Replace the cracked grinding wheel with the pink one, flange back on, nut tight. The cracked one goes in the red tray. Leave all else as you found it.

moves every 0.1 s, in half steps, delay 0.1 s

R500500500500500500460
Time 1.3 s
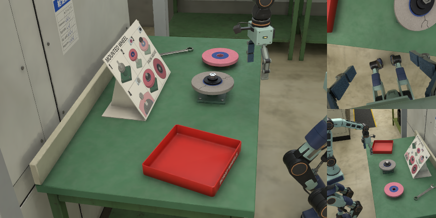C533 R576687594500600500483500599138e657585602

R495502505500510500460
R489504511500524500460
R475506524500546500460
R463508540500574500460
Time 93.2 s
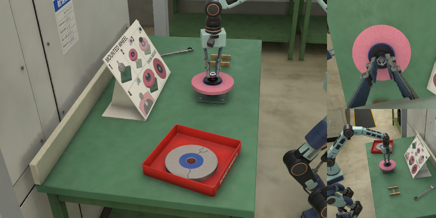C533 R538706632500600500401500516023e619605618

R500500500500614500500
R500500500500616500500
R500500500500614500500
R500500500500614500500
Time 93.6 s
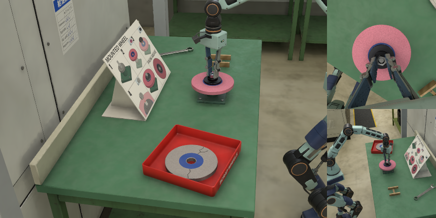C533 R538707632500600500449500586023e618605612

R500498500500616500500
R500498500500614500500e492504467
R500498500500614500500
R501498498500614500500
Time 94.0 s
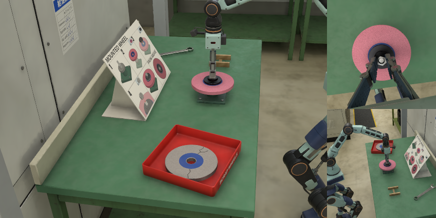C533 R538707632500600500533500594023e616606606

R501498498500614500500
R501498498500616500500
R501498498500614500500
R499498498500614500500
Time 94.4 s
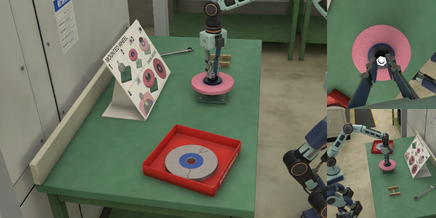C533 R538707632500600500594500535023e615607600

R499498498500614500500
R499498498500614500500
R499498498500612500500
R499498498500614500500
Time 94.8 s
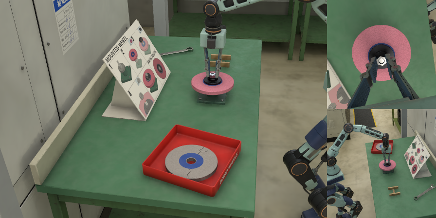C533 R538707632500600500587500451023e613610594

R499498498499614502500
R499498498499606502513e490518468
R499498498500566500500
hold
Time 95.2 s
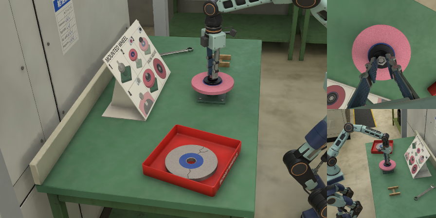C533 R538706631500600500536500407029e611612589

hold
R501502502500500500500
hold
hold
hold
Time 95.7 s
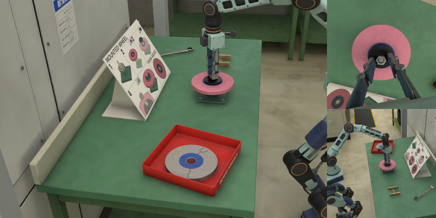C533 R538707632500600500532500405036e611613588

R500500500500452500500
R500500500500402500500
R499498502500386500500
R500500500500384500500
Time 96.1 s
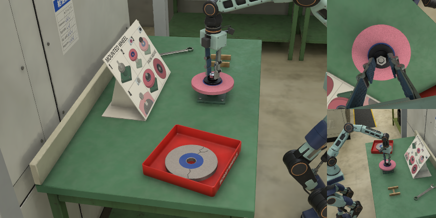C533 R538707632500600500579500438036e612610593

R500500500500386500500
R500500500500386500500
R500500500500384500500
R500500500500386500500
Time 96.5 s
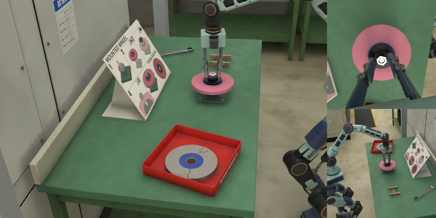C533 R538707631500600500598500521036e614608599

R500500500500386500500
R500498500500386500500
R502500501500386500500
R502500501500388500500
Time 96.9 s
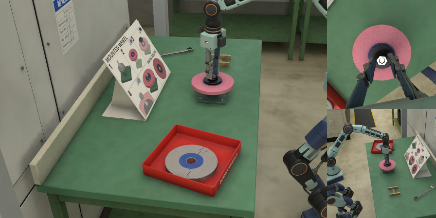C533 R538707631500600500547500588036e616606605

R500500500500386500500
R499500502500386500500
R499500502500386500500
R500500500500388500500
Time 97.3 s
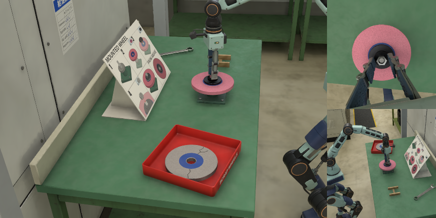C533 R538707632500600500463500593036e618605611

R500500500501386498500
R500500500501386498500e502500517
R500500500500386500500
R500502500500386500500
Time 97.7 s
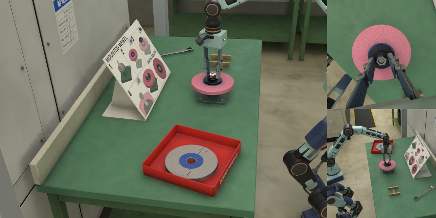C533 R538706631500600500405500530036e619605616

R500500500500388500500
R500500500500386500500
R500500500500386500500
R500502500500392500463
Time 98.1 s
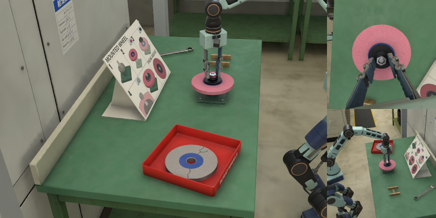C533 R538706632500600501415500447036e620605622

R500500500498434499500
hold
R500500500500498500500
hold
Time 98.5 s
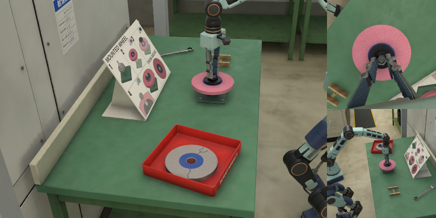C533 R538707632500600500434500425025e620605624

R500500500500500500500
hold
hold
R500500500500550500500
R500500500500598500500
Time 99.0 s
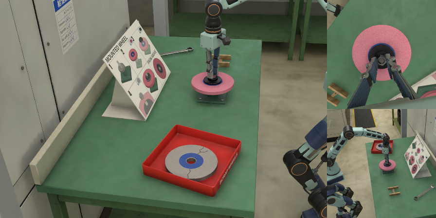C533 R538707632500600500434500425023e620605624

R500500500500616500500
R500500500500614500500
R500500500500616500500
R500500500500616500500
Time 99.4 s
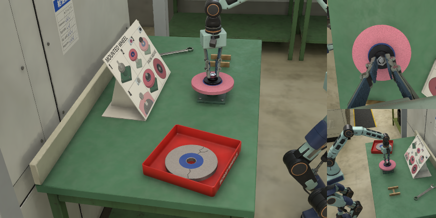C533 R538707632500600500400500506023e619605618

R500500500500616500500
R500500500500616500500
R500500500500614500500
R500500500500614500500
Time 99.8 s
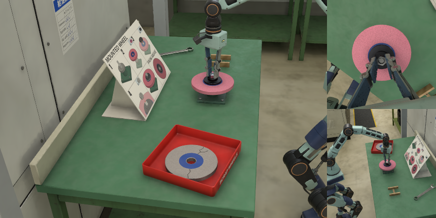C533 R538707632500600499442500581023e618605612

R500500500500614500500
R500500500500614500500e490506466
R500500500500614500500
R501500498500616500500
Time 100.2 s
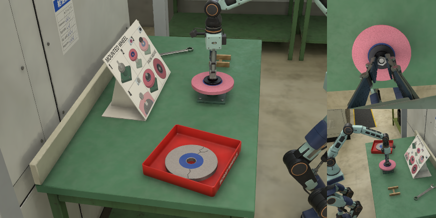C533 R538707632500600500525500597023e616606605

R501500498500616500500
R501500498500614500500
R501500498500616500500
R499498498498614499500
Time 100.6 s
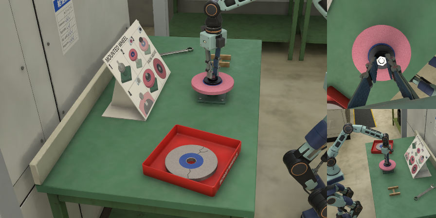C533 R538707632500600500591500542023e615607600

R499498498498594499500
R499498498500576500500
R499498498500566500500
R499498498500564500500
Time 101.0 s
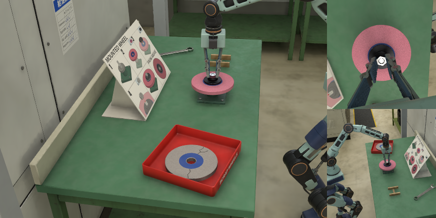C533 R538707632500600500598500481023e614609596

R499498498500568500500
R498500499499564502500
R499500502501540502500
R501500502
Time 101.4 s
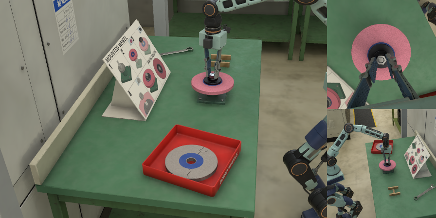C533 R538707631500600500577500436027e612610593

hold
hold
R502500501500502500515
hold
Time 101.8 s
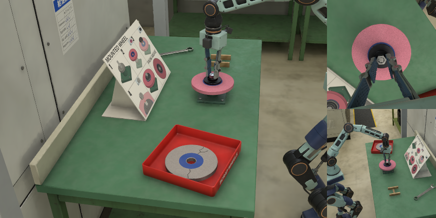C533 R538707631500600500575500434028e613610593

hold
hold
hold
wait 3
R500480500
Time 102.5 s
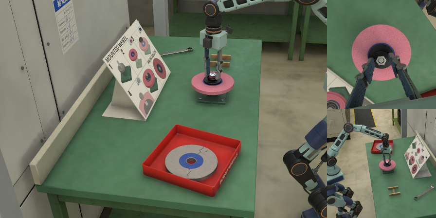C533 R538707631500600500574500433041e613610592

R500458500
R500448500
R500456500
R500476500
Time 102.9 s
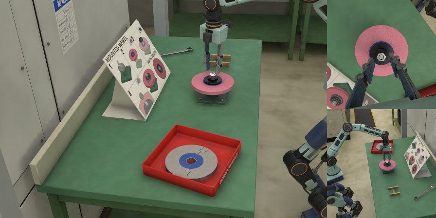C533 R538698631499600500574501433041e615608593

R500492500
hold
hold
hold
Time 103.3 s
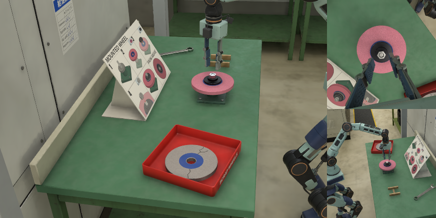C533 R538696631500600500574500433041e615608593

B500498499
B501495496
B502490494
B503487491
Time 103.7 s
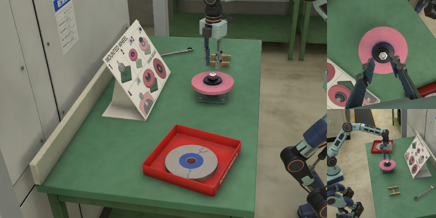C533 R538696635500600500574501432041e614608596

B504483489
B505480487
B506476485
B506474482
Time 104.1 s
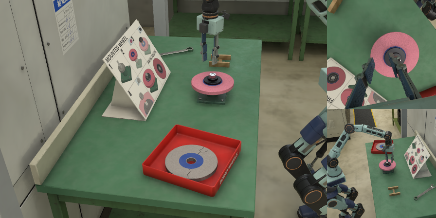C533 R535696649500600500571500430041e611608607

B506471481
B507469480
B508466478
B508465476
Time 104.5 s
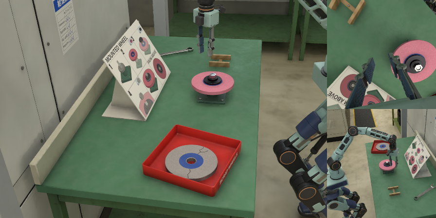C533 R533696671500600500566500425041e606608624

B508463475
B508462475
B508461475
B508462476
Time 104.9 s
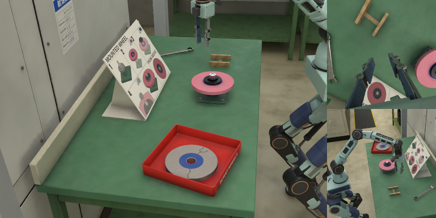C533 R533696699500600500560500420041e601608647

B508463476
B508463475
B508464476
B508465477
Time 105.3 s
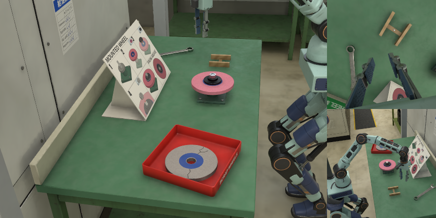C533 R534696722500600500555500417041e599608663

B507467478
B507469479
B507471481
B506474483
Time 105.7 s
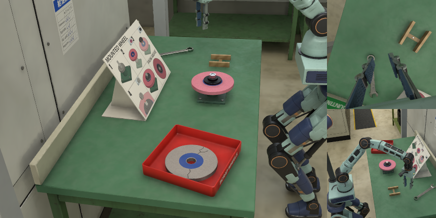C533 R537696746500600500549500413041e598608683

B505478485
B504481487
B504484490
B503487492
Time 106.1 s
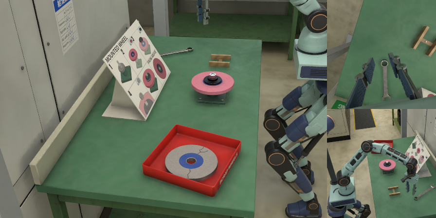C533 R540696762500600500545500411041e598608699

B502491494
B501495496
hold
hold
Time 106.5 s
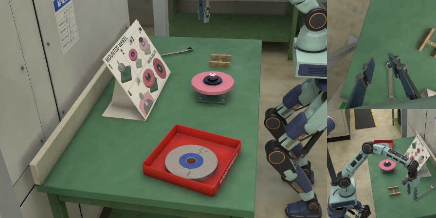C533 R541696767500600500544500410041e598608702

R498500491500482500524
R496500482500458500500
R495500472500434500500
R494500461500414500500
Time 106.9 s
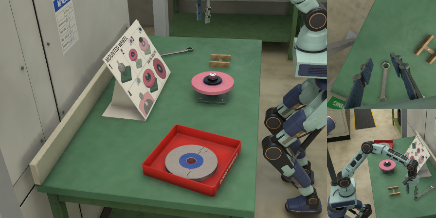C533 R540696763500600500569500427063e600606702

R490500460500406500500
R486502459500404500500
R484502460500402500500
R481500464500402500500
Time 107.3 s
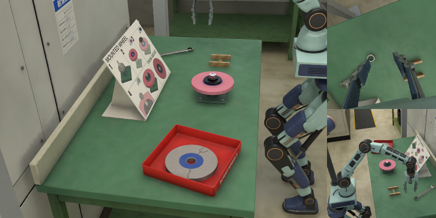C533 R537697754499600500600501491065e604602701

R476502465500402500500
R473504468500404500500
R466504472500402500500
R459506477500402500500
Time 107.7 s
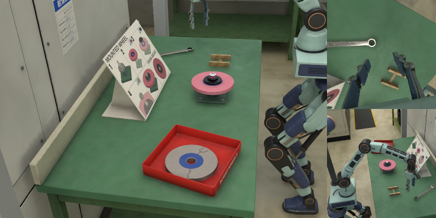C533 R532697747499600500584500555065e604602702

R449510482500404500500
R437510489500404500500
R416514505500408500500
R398524517500412500500
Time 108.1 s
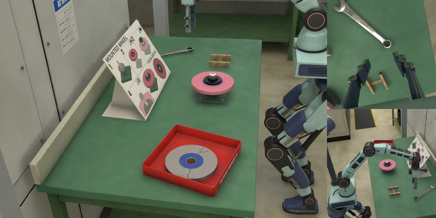C533 R517699744500600500517500599065e595612709

R404552520500428500500
R423574517499446502500
R456574511499468502500
R484558506
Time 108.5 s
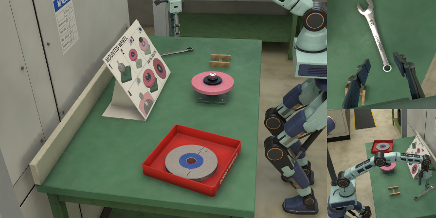C533 R501711748501600499476501597065e583630716

R498528501
hold
hold
R500500500
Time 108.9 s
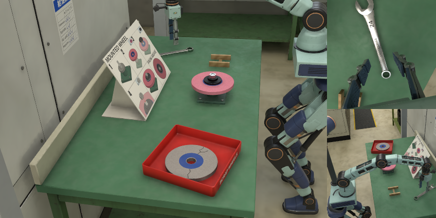C533 R500716748500600499474501597065e581635717

R498502499500500500474
R487514494
R474528489
R463542482
